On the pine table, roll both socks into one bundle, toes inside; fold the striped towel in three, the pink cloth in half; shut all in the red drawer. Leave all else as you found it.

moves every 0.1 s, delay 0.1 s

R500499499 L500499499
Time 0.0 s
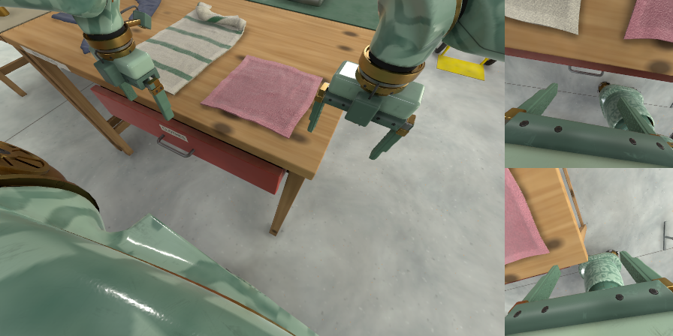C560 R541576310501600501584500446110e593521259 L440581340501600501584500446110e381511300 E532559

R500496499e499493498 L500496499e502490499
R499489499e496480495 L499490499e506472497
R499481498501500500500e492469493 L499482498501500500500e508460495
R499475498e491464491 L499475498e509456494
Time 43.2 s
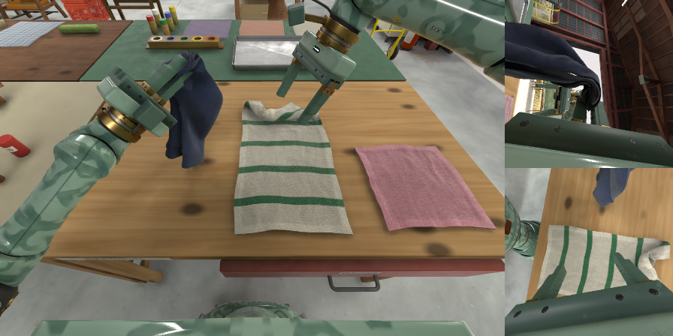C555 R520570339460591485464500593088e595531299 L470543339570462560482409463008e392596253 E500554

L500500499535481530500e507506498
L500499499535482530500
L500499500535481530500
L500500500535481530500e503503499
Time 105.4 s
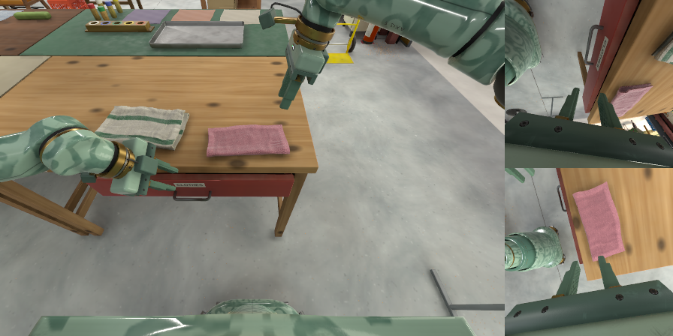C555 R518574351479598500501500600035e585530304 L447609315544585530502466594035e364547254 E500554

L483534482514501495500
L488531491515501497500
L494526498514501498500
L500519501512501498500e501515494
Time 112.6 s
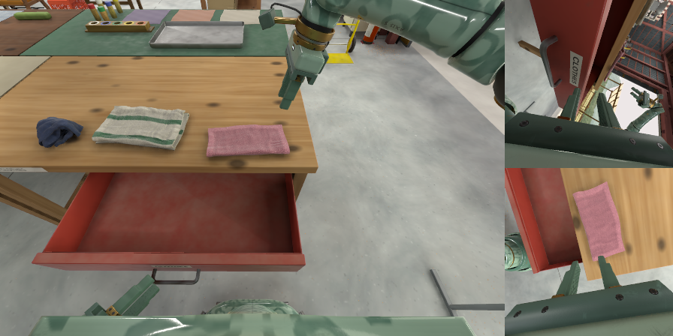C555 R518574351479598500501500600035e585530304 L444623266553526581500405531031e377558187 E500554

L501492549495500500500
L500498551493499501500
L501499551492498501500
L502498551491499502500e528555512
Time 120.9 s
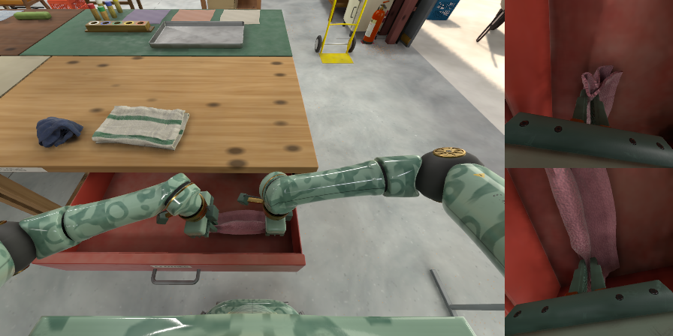C555 R514654300500600500501500600008e582573296 L471651300521598500501499600008e394589269 E500554

R501518489 L499518488
R501511495 L499511494
hold
hold
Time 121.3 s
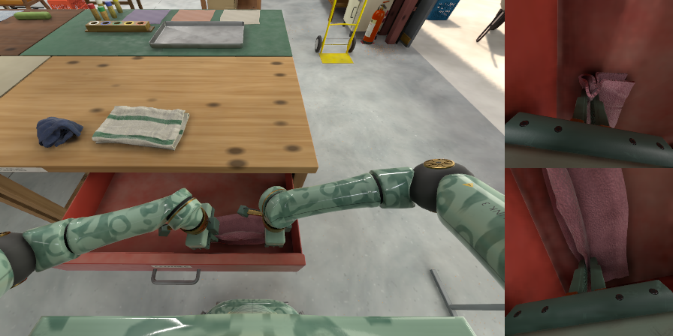C555 R514658297500600501501499600008e581576295 L471656297521598501501499600008e394590267 E500554

R502503500499500499510 L499502500500500500510
R502503500499500499527 L499502501500500500527
R501502501 L499501502
R500501501500500500518 L500500502500500501518
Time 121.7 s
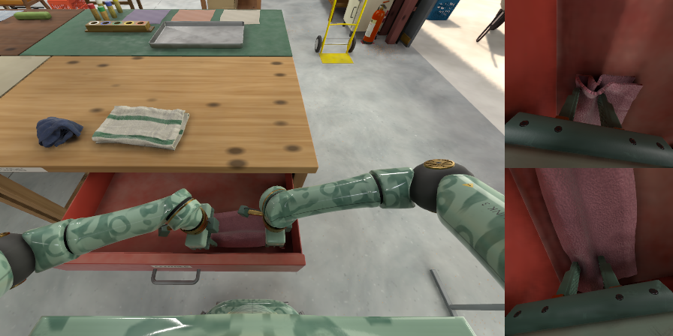C555 R514659297500600500501500600035e581576295 L470656298521598500501499600035e394590267 E500554

R500501502 L500500502
R500501502500500500517 L500500502500500500517
R500501502
R500499502 L500498501
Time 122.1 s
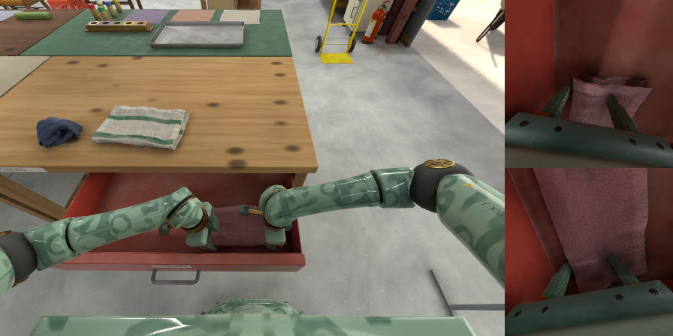C555 R514659298500600500500500600070e581576295 L470657299521598500501499600069e394590267 E500554

R500490501 L501489501
R500479501 L500478501
R500466501 L500465501
R500456501 L500456502
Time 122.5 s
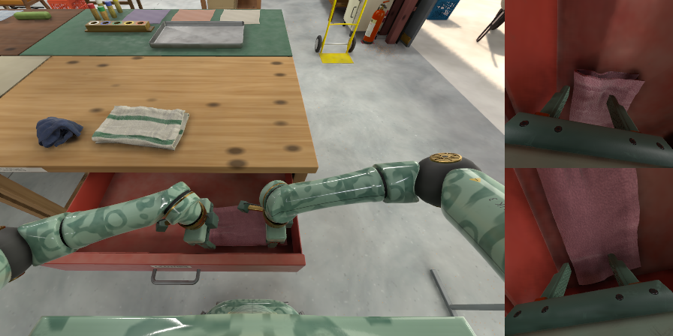C555 R514650299500600500501500600070e583571297 L470647299521598501501499600070e392587270 E500554

R500451502 L500452503
R500451504 L500452505
R500452508 L500453509e499482517
R500453511 L500454512e502482518
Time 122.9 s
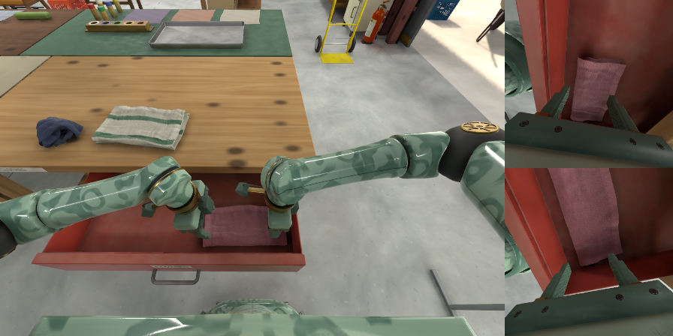C555 R514629301500600501501499600070e585557302 L470626302521598501501499600070e390578277 E500554

R500453513 L501454514e503480519
R500454514 L500454515
R500455515 L500455515
R500456515 L500457515
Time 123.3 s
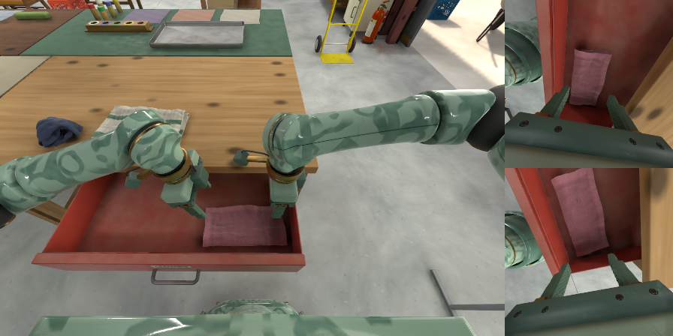C555 R514608307500600500501500600070e586542304 L470605308521598501501499600070e392568285 E500554

R500464511 L500465512
R500474508 L501474509
R500487504 L501486505
R500496501 L500496501
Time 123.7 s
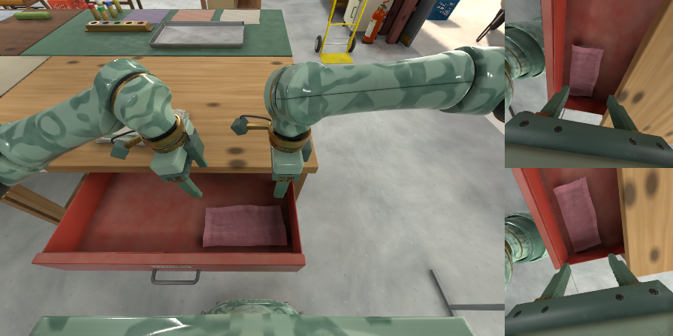C555 R514596311500600500501500600070e586533304 L471593312521598500502499600070e393561290 E500554

hold
hold
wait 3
R500501500
hold
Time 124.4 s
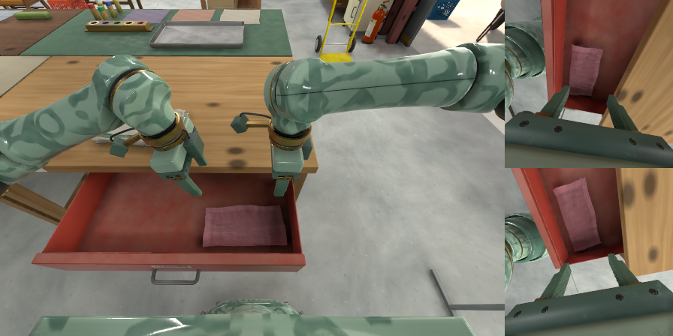C555 R514596312500600500501500600070e586533304 L471594312521598500502499600070e393561290 E500554

hold
hold
B500502500
B500508500
B500517500
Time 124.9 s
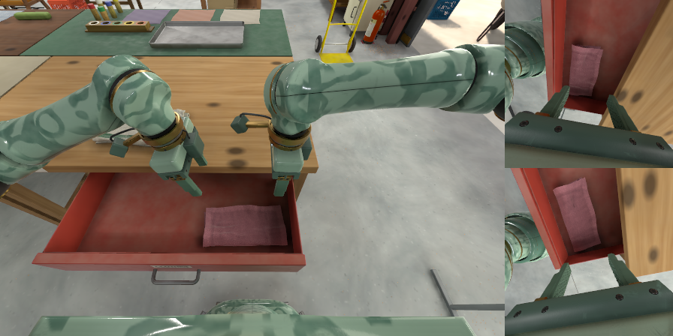C555 R514597312500600500501500600070e585533304 L470594312521598500502499600070e392561290 E500554

B501527500
B501535500
B501542499
B501548499
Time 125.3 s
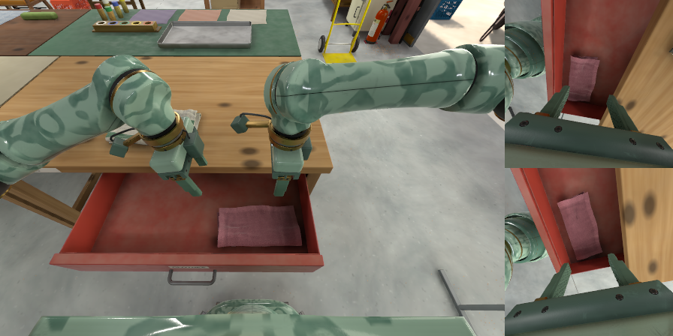C555 R514597312500600500501500600070e586533304 L470594312521598500502499600070e393561290 E500554

R499499499 B501553499
B501557499
B501559499
B501559500
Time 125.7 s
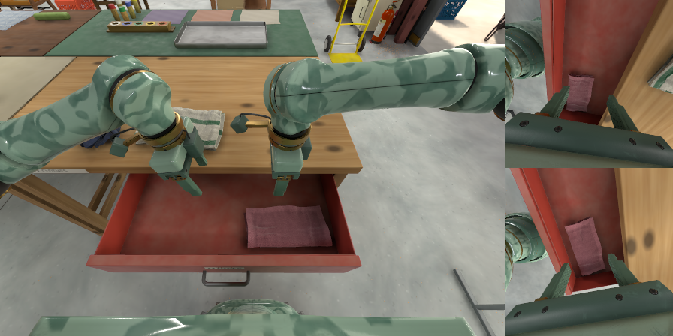C555 R514597311500600500501500600070e586533304 L471594312521598500502499600070e393561290 E500554

B501559500
B501557499
B501553499
B500548500
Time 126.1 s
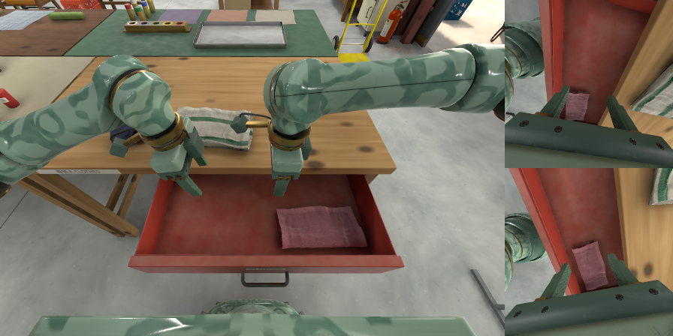C555 R514597311500600500501500600070e586533304 L471594312521598500502499600070e393561290 E500554

B500541500
B501534499
B501527499
B500518500
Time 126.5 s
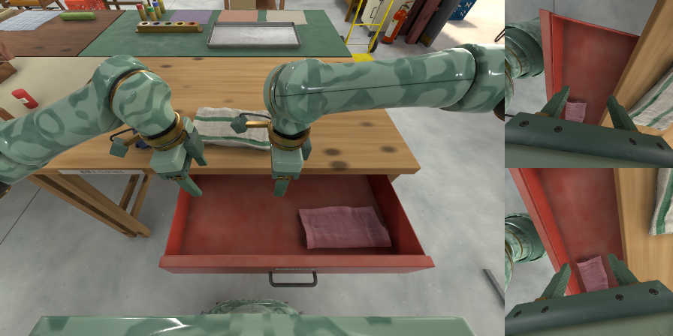C555 R514597311500600500501500600070e586533304 L471594312522598500502499600070e393561289 E500554

B500508500
hold
hold
hold
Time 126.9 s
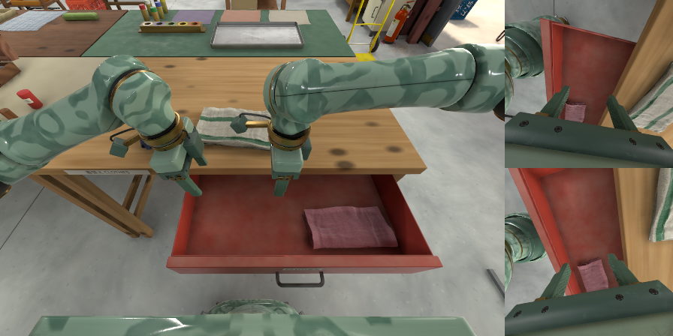C555 R514597312500600500501500600070e586533304 L470594312521598500502499600070e392561289 E500554

hold
hold
hold
R499501510500500502500 L498502511
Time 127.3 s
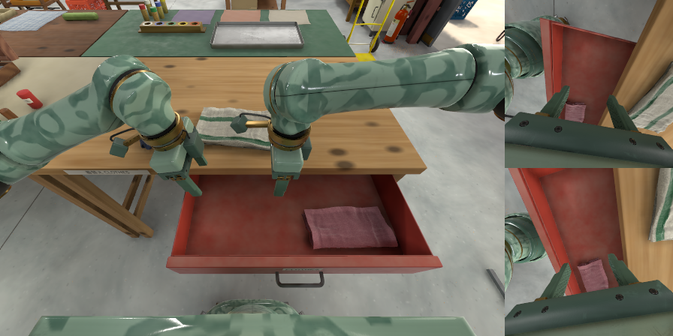C555 R514597312500600500501500600070e586533304 L471594312521598500502499600070e393561290 E500554

R497503522500501504497 L495504524500501499497
R496506535501502506500 L494506538500502498500
R495507545501502508500 L492508549500502497500
R495507549501502508500 L491508553500502497500
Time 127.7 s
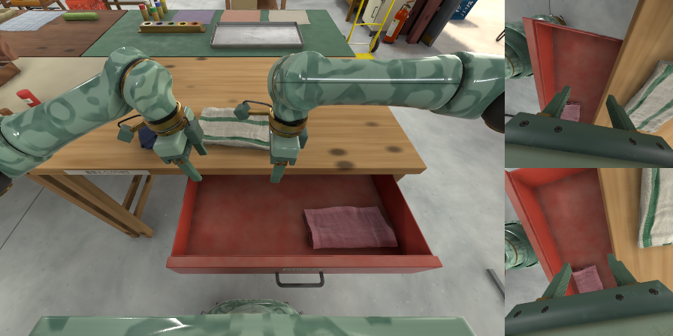C555 R512599326492600500503500600067e586539304 L468596328524597499504500600067e394560291 E500554

R495507549501502508500 L490508553500502498500
R495508549502502509500 L490509554501502498500e519498513
R495508549502502509496 L491508554501501497496e523498514
R495507549502502509500 L491508554501501497500e528494517
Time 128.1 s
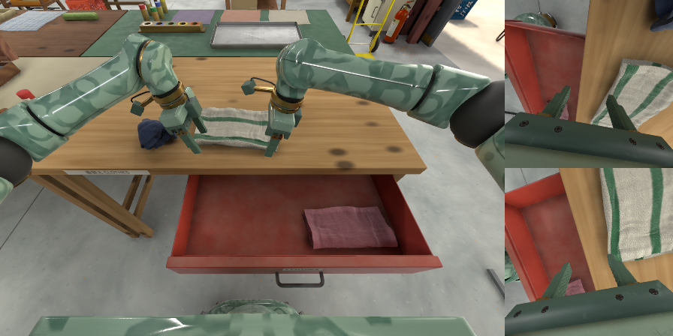C555 R510603347479598501506501600067e581547305 L464600351528596497507501600065e403558297 E500555

R495507548502502508500 L491507552501502498500e534490518
R496506539501502506500 L493506542501502499500
R497503527501502505500 L495504530501501499500
R498501514 L497501515
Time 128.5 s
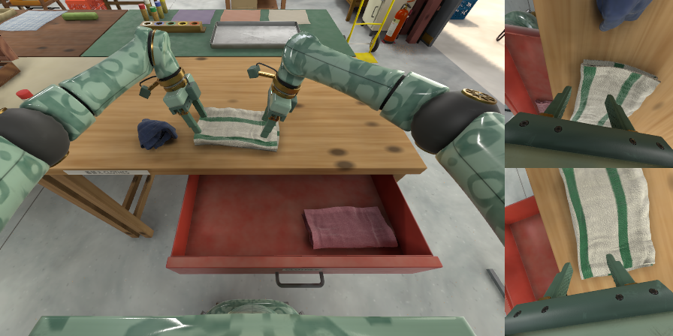C555 R509606364470595501508501600063e571551306 L460603370531595496509501600063e417554304 E500554

L499500505
hold
hold
hold
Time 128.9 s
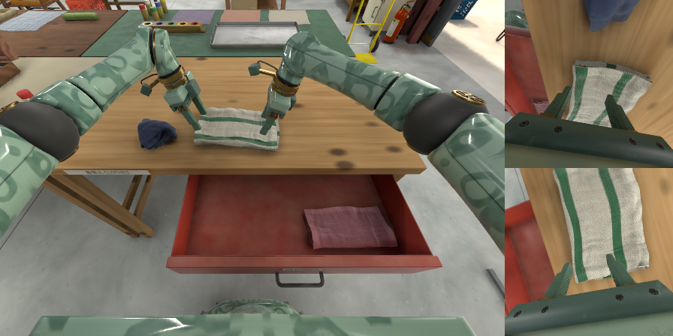C555 R508606365469595502509500600063e570551307 L460604371531595497509500600063e418554304 E500554

hold
hold
R500498499
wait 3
R501508500 L502507499
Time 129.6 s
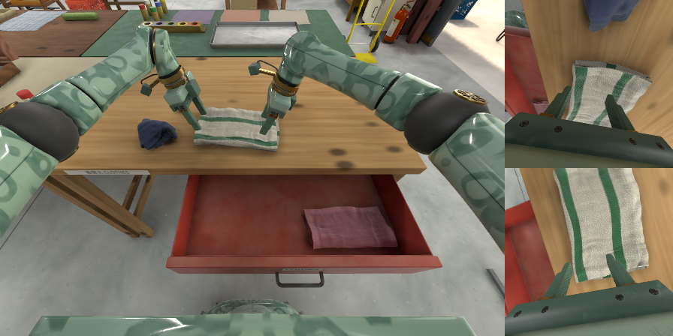C555 R508606365469595502509500600063e570551307 L460604371531595497509500600063e418554304 E500554

R502517500 L503516499
R504526500 L505526499
R504530499 L505530500
R503527499 L503527500
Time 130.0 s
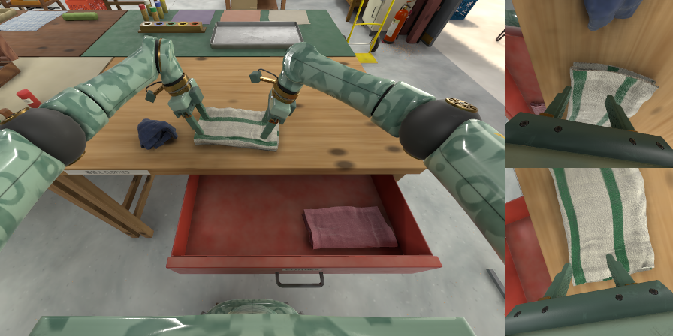C555 R510615365469595502509500600063e569557305 L462612371531595497509500600063e422558304 E500554

R501519500501500500484 L502519499501500500484
R500510499 L500509498
R500503498500500500490 L500504498500500500490
R501503498500500500490 L499503498499500500490
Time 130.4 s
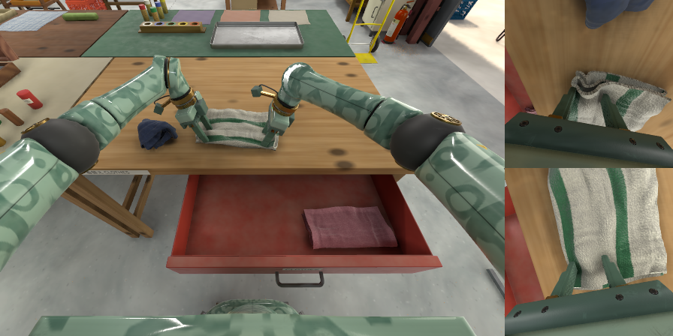C555 R510621365469595503508500600037e569559305 L462619371531595498509499600047e423561304 E500554

R501503499500500500490 L499503498499500500490
R501503498499500500490 L500503498500500500490
R501502497499500499490 L499502497500500500490
R501503497500500499490 L499503497499500501490
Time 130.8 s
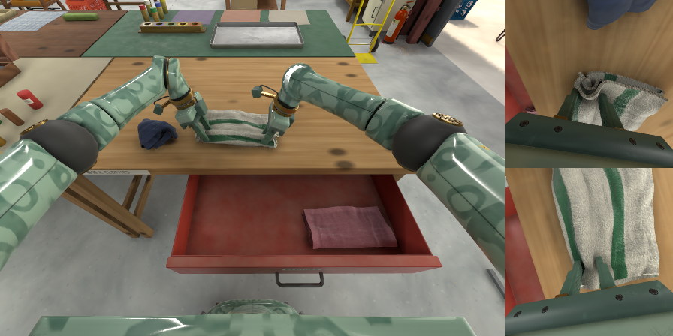C555 R510621365468595503508500600027e569560305 L462619371531595498509499600028e421561303 E500554

R501503498500500499490 L499503497499500501490
R501503498499500499491 L499502497499500500490
R501503498499500499493 L499503498499500500490
R501503499500500500493 L499503498499500501491
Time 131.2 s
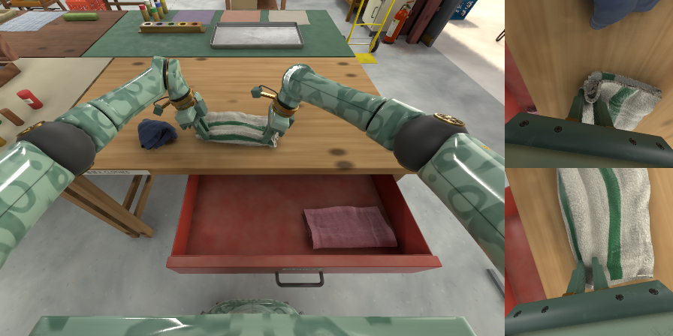C555 R510621364469595503508500600012e570560305 L462619370531595498509499600014e421561303 E500554

R502503499500500500494 L499503498499500501493
R502503499499500499494 L499503499499500500493
R501503499499500499494 L499503499499500500493
L498503499499500501494
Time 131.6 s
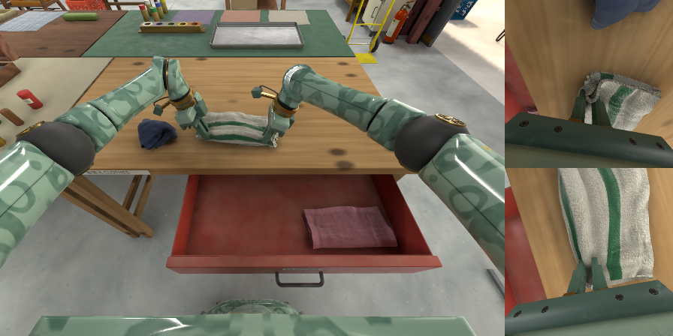C555 R510621364468595503508500600012e570560305 L462619370531595498509499600011e421561303 E500554

R502501499 L498501499499500501494
R502493498 L499494498499500500494
R502483496 L499483496
R502469494500500498500 L499469494500500501500
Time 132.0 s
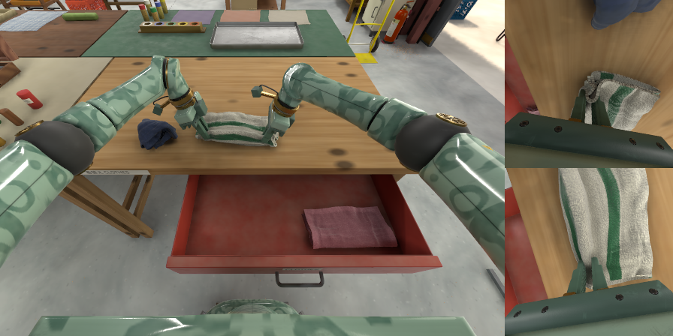C555 R510619363468595503508500600012e572558305 L462617369531595497509500600011e419560303 E500554

R501459492500499497500 L500460491500500503500
R501458487499498493500e503470506 L500458483500498508500
R500462482498497488500e496466506 L500461476500496513500e484482498
R500468477498496484500 L499467468500496515500
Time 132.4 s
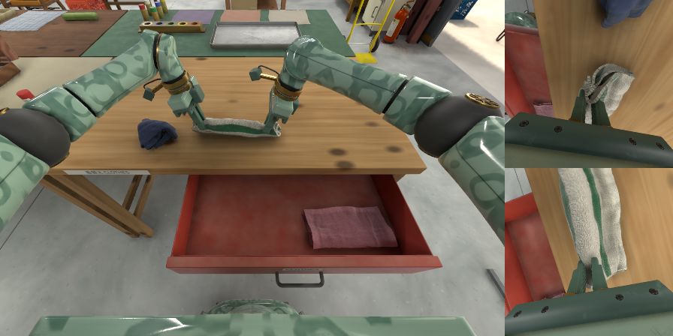C555 R510602359476597502507499600012e574546307 L462600364523597499507500600011e411552303 E500554

R501474472499495483500 L499473462500496516500
R502484463499496486500 L500483455500496514500
R503493454499497490500 L500491448500497510500
R503504450 L500502446
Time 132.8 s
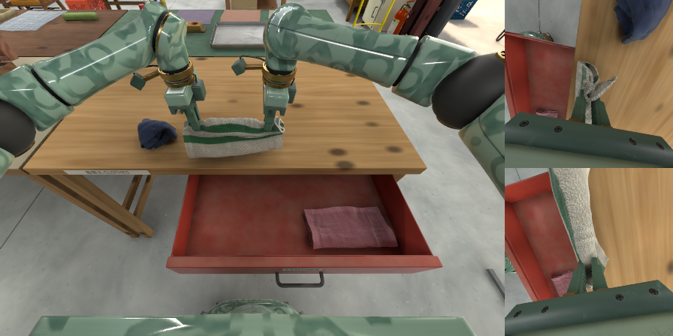C555 R510593346497600501501499600012e575536307 L463591346503600501501499600011e404547300 E500554

R502514450 L500514449
R501530462498500499500 L499529461e487525488
R501544476 L499542475e494530489
R501552488 L499551487e499531490
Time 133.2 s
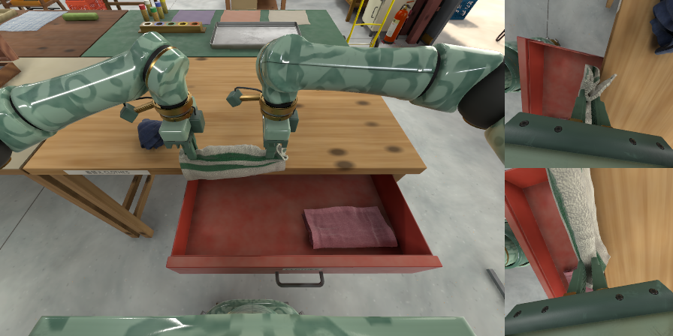C555 R511601328499600500501500600012e580542306 L463599328501600501500499600011e398556295 E500555

R501554494 L499553493
R500553495 L499552494500500501500e501522492
R501551491 L499550490e501519491
R501542480 L499541479
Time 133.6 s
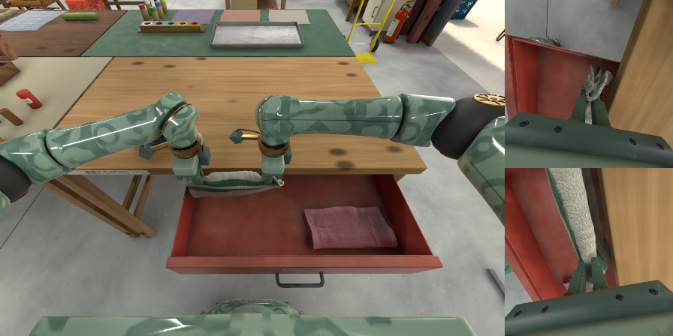C555 R511624324500600500501500600012e579556303 L463622324500600500501500600011e398567291 E500555

R501532469 L499531469e493514487
R501528466 L498528466e492509489
R501529468 L499528467
R501530471 L499528470
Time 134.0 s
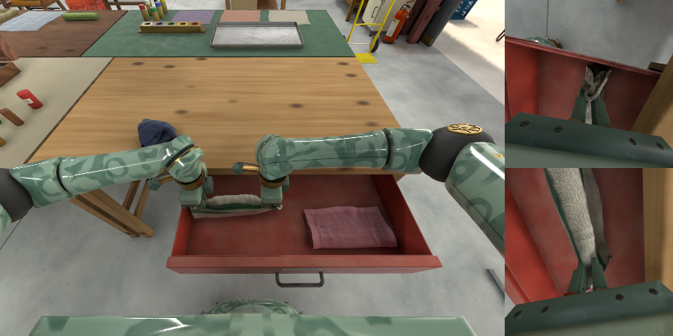C555 R511639312499600500500500600012e580565301 L463637312500600501501499600011e395573286 E500554

R501530471 L498529471e497509492
R500530472500500499500 L499529472e498508493
R500529474 L499527474
R501525480 L499524480
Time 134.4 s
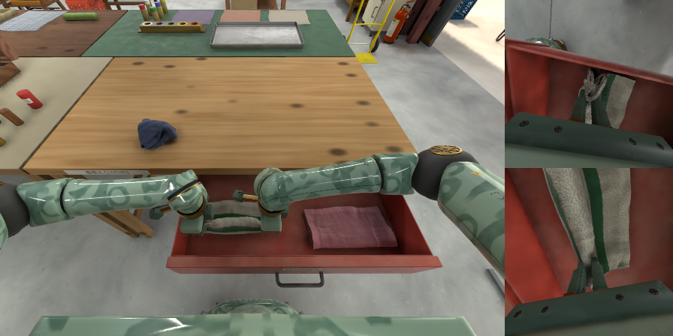C555 R511651300500600500501500600012e579574296 L463649300500600500500500600011e395578281 E500554

R501519487 L499519486
R501512493 L499511493
hold
hold
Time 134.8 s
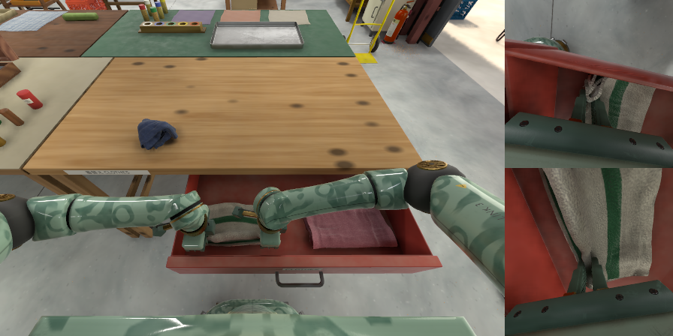C555 R510658296499600501501499600012e579577295 L463655296500600501500499600011e395580280 E500554

hold
R502503499499500499510 L498503499499500501510
R502503500499500499527 L498503500499500501527
hold
R500502501499499500518 L499501501500499500519
